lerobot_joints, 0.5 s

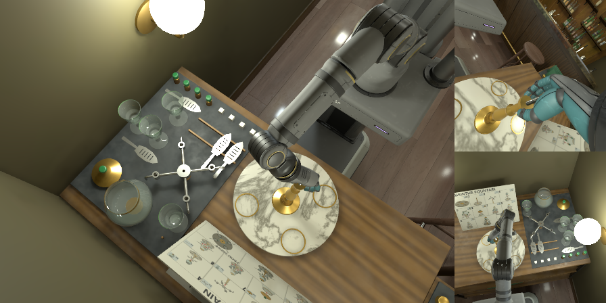R joints 12 40 2 77 31 85 -128, 492 7 232, 0 0 -100, -32 95 0, 25, tips 13 21 104, 20 58 105, 5 58 105. Torso joints 585. Base. Camera 770 -11 1044, -27 -21 -94, -61 79 0
{"j1.pos": 11.5, "j2.pos": 39.6, "j3.pos": 1.6, "j4.pos": 76.6, "j5.pos": 30.7, "j6.pos": 84.5, "j7.pos": -127.7, "grip.pos": 31, "thumb_x.pos": 13.2, "thumb_y.pos": 20.5, "thumb_z.pos": 104.4, "index_x.pos": 20.0, "index_y.pos": 57.6, "index_z.pos": 104.9, "middle_x.pos": 5.1, "middle_y.pos": 58.2, "middle_z.pos": 105.2, "t1.pos": 585.1, "forward.pos": 0.0, "left.pos": 0.0, "turn_left.pos": 0.0}

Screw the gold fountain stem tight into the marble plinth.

{"j1.pos": 5.6, "j2.pos": 15.8, "j3.pos": -5.7, "j4.pos": 113.4, "j5.pos": 52.9, "j6.pos": 37.3, "j7.pos": -89.6, "grip.pos": 12, "thumb_x.pos": 15.5, "thumb_y.pos": 47.2, "thumb_z.pos": 94.5, "index_x.pos": 18.5, "index_y.pos": 45.9, "index_z.pos": 101.4, "middle_x.pos": 4.9, "middle_y.pos": 45.4, "middle_z.pos": 100.2, "t1.pos": 586.3, "forward.pos": 0.0, "left.pos": 0.1, "turn_left.pos": 0.0}
